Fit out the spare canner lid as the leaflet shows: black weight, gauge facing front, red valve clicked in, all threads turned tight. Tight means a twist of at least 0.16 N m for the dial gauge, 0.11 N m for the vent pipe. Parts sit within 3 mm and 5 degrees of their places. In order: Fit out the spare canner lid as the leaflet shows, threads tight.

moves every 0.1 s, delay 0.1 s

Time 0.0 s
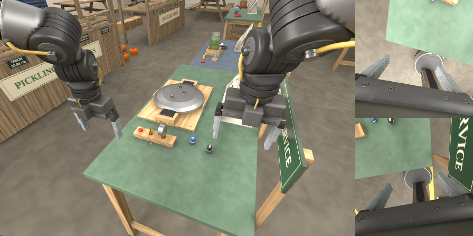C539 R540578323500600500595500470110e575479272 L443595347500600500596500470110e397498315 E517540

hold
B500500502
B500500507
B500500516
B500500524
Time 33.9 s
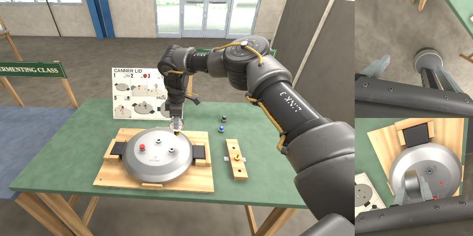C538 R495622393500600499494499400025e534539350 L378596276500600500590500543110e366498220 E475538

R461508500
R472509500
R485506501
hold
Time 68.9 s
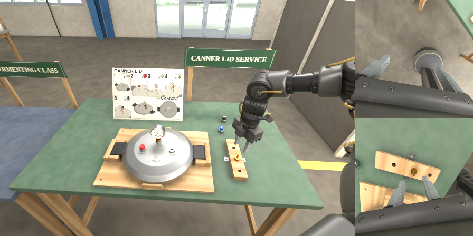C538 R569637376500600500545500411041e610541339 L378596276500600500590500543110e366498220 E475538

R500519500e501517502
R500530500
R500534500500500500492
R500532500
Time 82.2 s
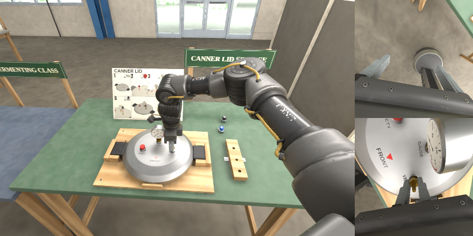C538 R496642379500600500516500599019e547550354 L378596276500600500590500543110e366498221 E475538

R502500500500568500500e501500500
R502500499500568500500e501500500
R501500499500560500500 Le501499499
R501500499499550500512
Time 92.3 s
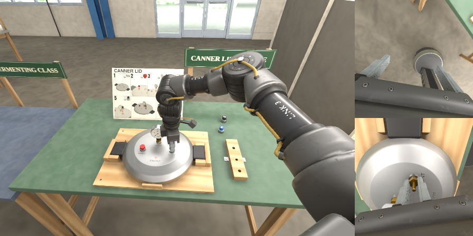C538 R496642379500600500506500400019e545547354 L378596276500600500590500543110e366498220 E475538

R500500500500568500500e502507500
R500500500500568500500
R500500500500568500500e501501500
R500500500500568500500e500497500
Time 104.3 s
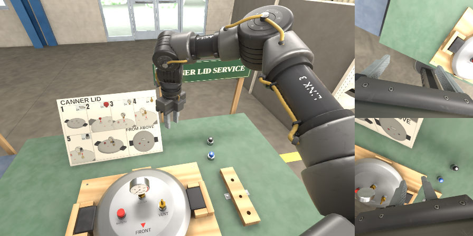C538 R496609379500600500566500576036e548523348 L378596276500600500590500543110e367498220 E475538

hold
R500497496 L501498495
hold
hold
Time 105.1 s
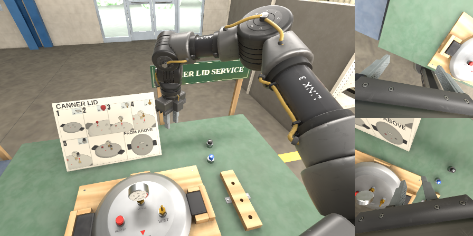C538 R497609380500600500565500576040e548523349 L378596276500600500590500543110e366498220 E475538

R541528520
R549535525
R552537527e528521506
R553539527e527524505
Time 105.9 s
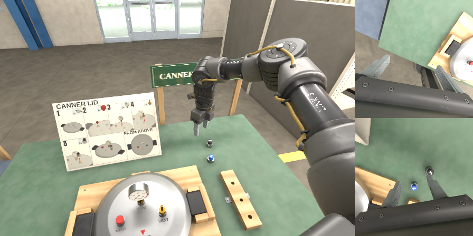C537 R533635398500600499565501576060e570544354 L378596276500600500590500543110e366498221 E475538

R528538514
R514533507
R504526503
R500515501
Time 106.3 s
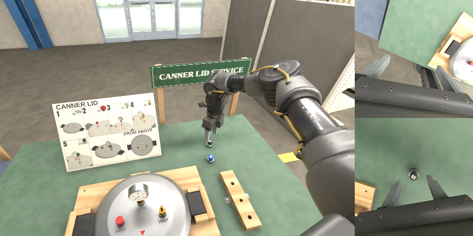C538 R543650403500600499565501576060e570554354 L378596276500600500590500543110e366499221 E475538

R499506500
hold
R500500499
hold
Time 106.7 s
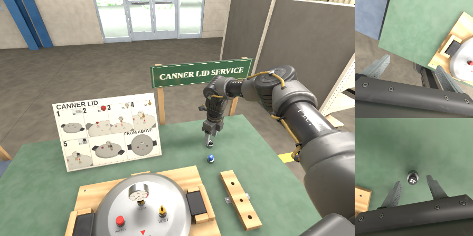C538 R543653403500600500565500576060e570556355 L378596276500600500590500543110e366499221 E475538

R500501500
R500503500
R500506500
R500507500
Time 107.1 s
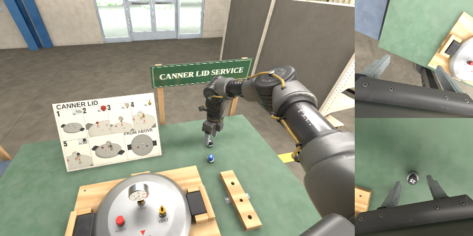C538 R543653403500600500566500576060e570556355 L378596276500600500590500543110e366499221 E475538

R499506500
R499506500
R500506500
R500507499
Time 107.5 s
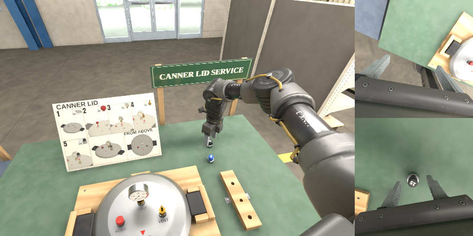C538 R542656403500600500565500576060e569558355 L378596276500600500590500543110e366499221 E475538

R500506499
R500504500
hold
R500500500
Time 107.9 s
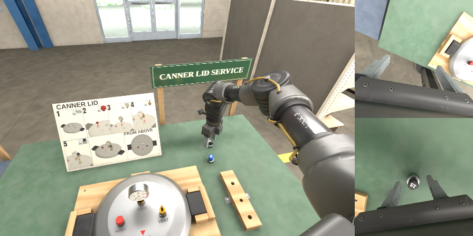C538 R542658403500600500566500576060e568559355 L378596276500600500590500543110e366499221 E475538

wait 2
R500500500500500500460
R500500500500500500460
R500500500500500500460
R500500500500500500460
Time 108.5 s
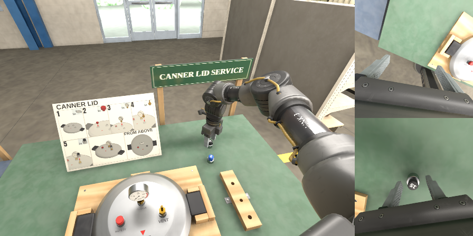C538 R542658403500600500566500576049e568559355 L378596276500600500590500543110e366499221 E475538

R500500500500500500460
R500500500500500500473
hold
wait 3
R501491500
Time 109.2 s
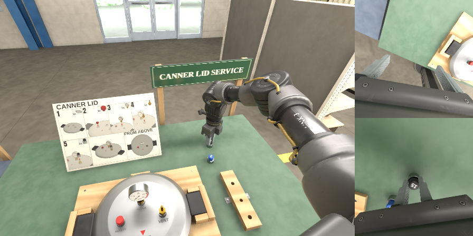C538 R542658403500600500566500576022e568559355 L378596276500600500590500543110e366499221 E475538

R501482500
R500472500
R499467499
R499454499e506468498
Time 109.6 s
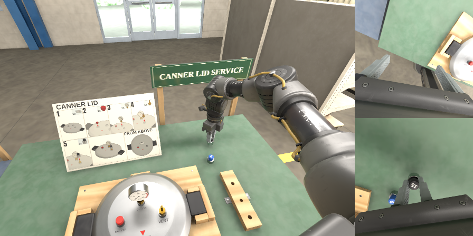C538 R542651403500600500566500576022e570556354 L378596276500600500590500543110e366499221 E475538

R499443498e508460496
R494436488500497500500
R486436476500494500500
R478442462500490499500
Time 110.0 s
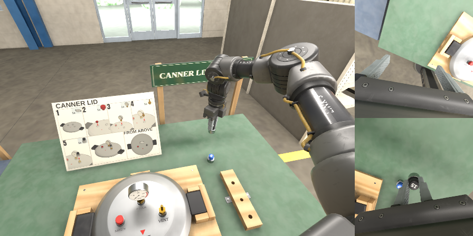C538 R540626399499600501563500578022e576537352 L378595276500600500590500543110e366498220 E475538

R472452453499488499500e508462490
R467469445499487500500e504467491
R463483439499487500500e499477494
R462494435499487500500e494488497
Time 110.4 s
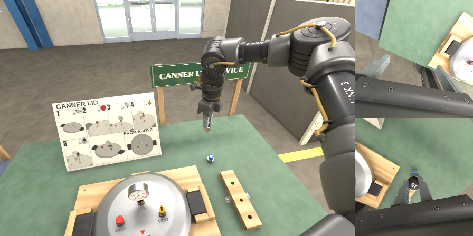C537 R530614383500600501552499586022e578527349 L378596276500600500590500543110e366498221 E475538

R462498434499486500500e487492500
R462500435499486500500e479494502
R462500435499487500500e472493502
R461500434499487500500e464493502
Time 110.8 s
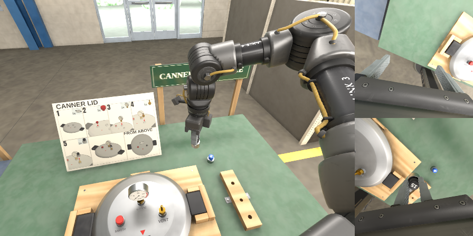C538 R516612359500600501536499593022e574523349 L378596276500600500590500543110e366498220 E475538

R461500435499487500500e458493501
R461500435499487500500e451493500
R462501436499487500500e447495498
R466501442499489501500e448495494
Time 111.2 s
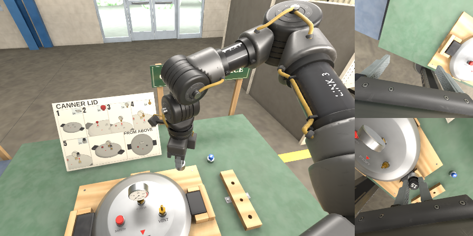C538 R502612334501600501520499598022e559520349 L378596276500600500590500543110e366498220 E475538

R471503450499492501500e452497492
R477504461
R483504471499498500500
R491503484
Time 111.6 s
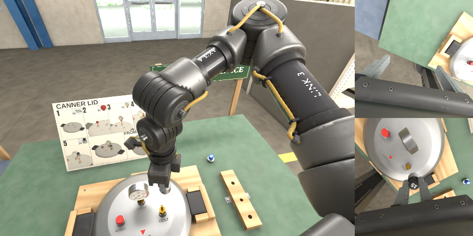C537 R492613317500600501511499599022e541519347 L378596276500600500590500543110e366498221 E475538

hold
R500500499
hold
hold
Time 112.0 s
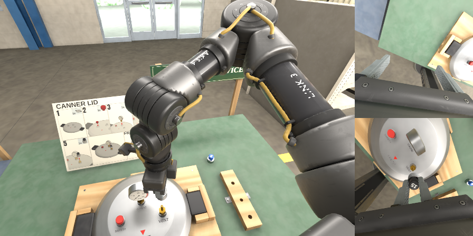C538 R490614314500600500510500599022e536519345 L378596276500600500590500543110e366498220 E475538

R499512500
R498524500
R499533500
R499532500
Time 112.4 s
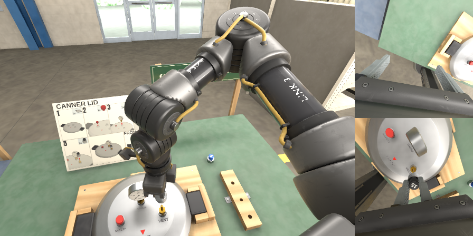C537 R490620314500600500510500599022e534523347 L378596276500600500590500543110e366498221 E475538

R500525500
R500517499
R501511499
R501508499
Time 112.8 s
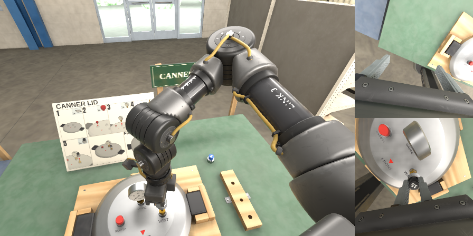C538 R490629314500600500510500599022e531532348 L378596276500600500590500543110e366498220 E475538

R501507499
hold
hold
hold
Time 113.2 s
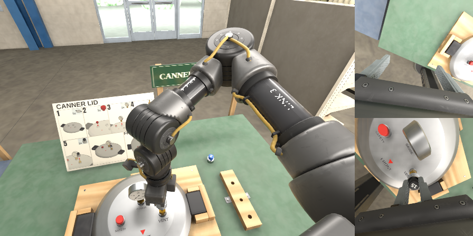C537 R490629314500600501510499599022e531532349 L378596276500600500590500543110e366498221 E475538

R500505499
R500503499
R501502500
R501501500
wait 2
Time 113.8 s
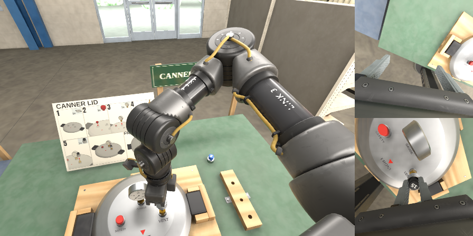C537 R490629314500600500510500599022e532532349 L378596276500600500590500543110e366498221 E475538

R500501499
hold
R501501500
hold
R502500499
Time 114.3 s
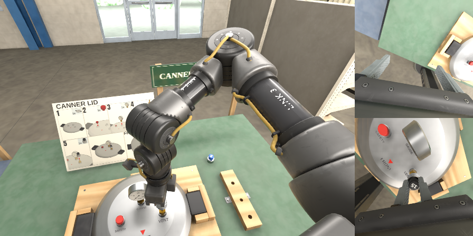C538 R490629314500600500510500599022e531532349 L378596276500600500590500543110e366498220 E475538

R502501498
R501501498
R500500500
R500500501
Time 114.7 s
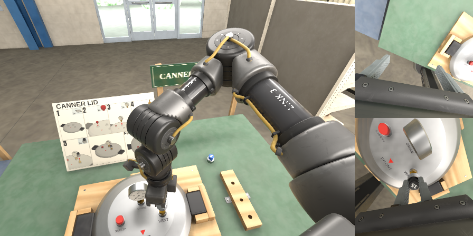C538 R490629314500600500510500599022e532533349 L378596276500600500590500543110e366498220 E475538

R500501501
hold
R500502501
R501503500
R501503500500500500500
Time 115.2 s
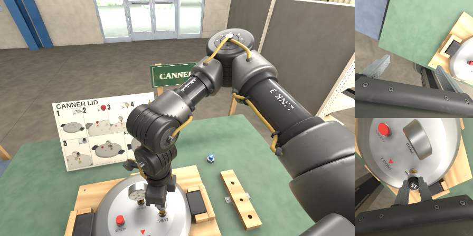C537 R490629314500600500510500599022e532533349 L378596276500600500590500543110e366498221 E475538

R501502500499500500500
hold
R500500500499500501500
R500501500
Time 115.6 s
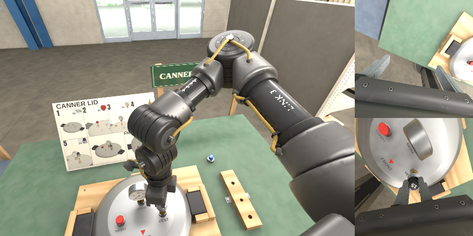C538 R490630314500600498510502599022e532534349 L378596276500600500590500543110e366498220 E475538

R500501500499500501500
R500501500
R500501499
R500502499
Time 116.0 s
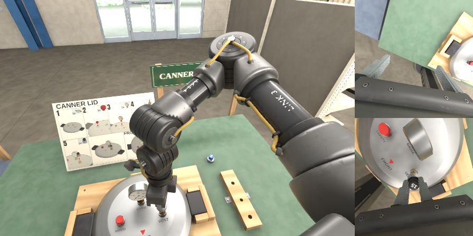C538 R490631314499600497510503599022e533534350 L378596276500600500590500543110e366498220 E475538

R500502499499500500500
hold
R500501500
R500502500
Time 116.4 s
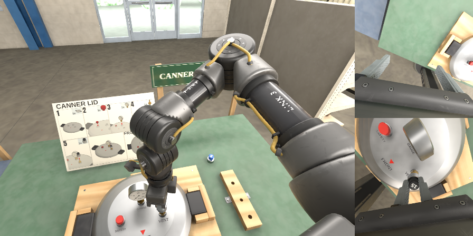C538 R490631313499600497510504599022e533535350 L378596276500600500590500543110e366498220 E475538

hold
R500502500500500501500
hold
R500502499499500500500
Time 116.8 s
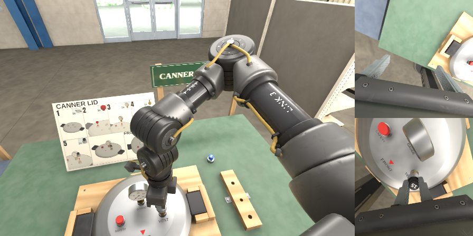C538 R490632314498600496510504599022e534536350 L378596276500600500590500543110e366498220 E475538

R500501499499500500500
R500502499
hold
R500502499
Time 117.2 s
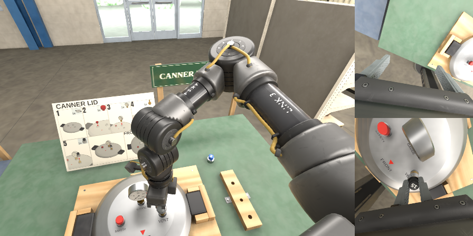C538 R490633313498600496510504599022e534537350 L378596276500600500590500543110e366498220 E475538

hold
R500503500
hold
R500502500
R500501500
hold
hold
hold
R500500500
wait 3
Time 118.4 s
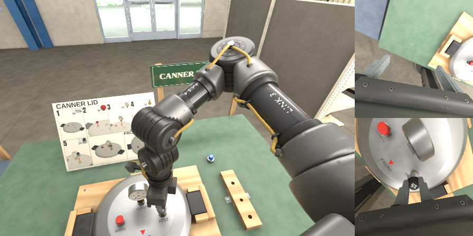C538 R490633313498600496510505599022e534537350 L378596276500600500590500543110e366498220 E475538

hold
R500500500500500500518
hold
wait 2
R500497500501500500500
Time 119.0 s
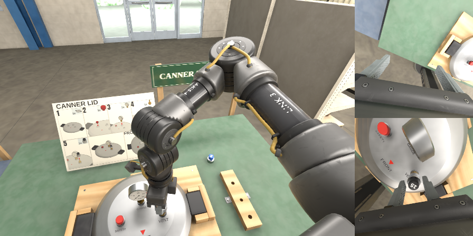C538 R489633313498600496510505599040e534537350 L378596276500600500590500543110e366498220 E475538

R501488501503500499500
R501476501505500498500
R500462500
R500455499
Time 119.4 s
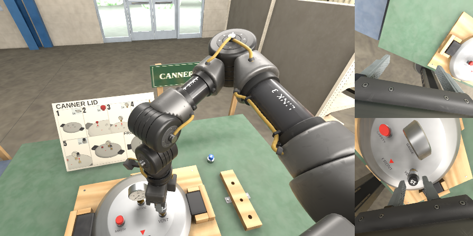C538 R490627314499600500510500599040e533533349 L378596276500600500590500543110e366498220 E475538

R500453500
R501458500
R501466501e510471490
R500476500500500499500
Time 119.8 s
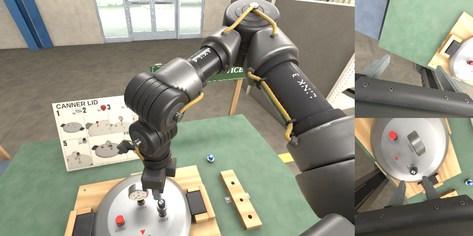C538 R490610314499600500510500599040e536519346 L378596276500600500590500543110e366498221 E475538

R499487500
hold
hold
hold
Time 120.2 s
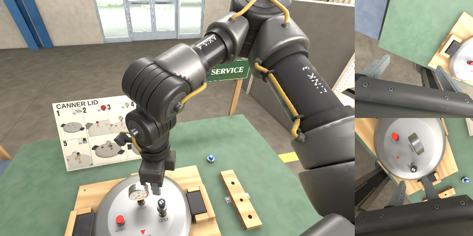C537 R490605314500600500510500599040e538513344 L378596276500600500590500543110e366498221 E475538

hold
hold
hold
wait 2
R501500500
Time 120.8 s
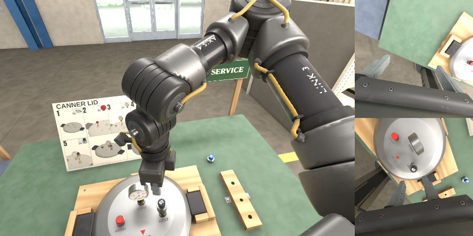C538 R490605314500600500510500599040e538514344 L378596276500600500590500543110e366498221 E475538

hold
hold
hold
hold
hold
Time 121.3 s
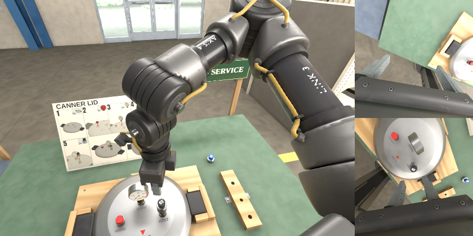C538 R490605314500600500510500599040e538514344 L378596276500600500590500543110e366498221 E475538

hold
hold
hold
hold
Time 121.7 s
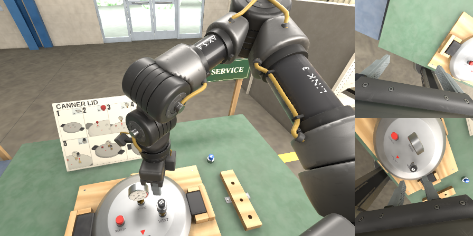C538 R490605314500600500510500599040e538514344 L378596276500600500590500543110e366498220 E475538

done
